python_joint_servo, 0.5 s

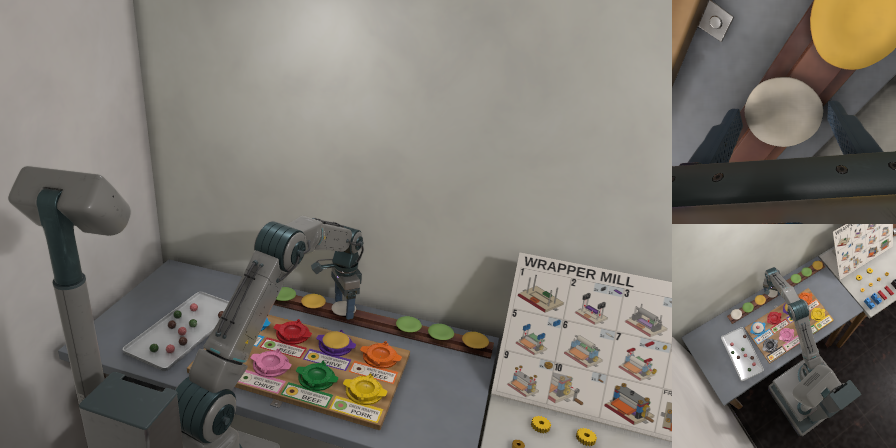R joints 12 41 2 77 -2 62 41, 654 -111 34, 0 0 -100, 76 65 0, 82. Torso joints 481. Base. Camera -743 -559 1071, 84 29 -46, 34 -94 3
arm.servo_j([0.207, 0.721, 0.040, 1.349, -0.034, 1.074, 0.708])
arm.gripper.move(0.082)
torso.move(0.481)
base.move(0.000, 0.000, 0.000)

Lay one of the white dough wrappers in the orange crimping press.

arm.gripper.move(0.070)
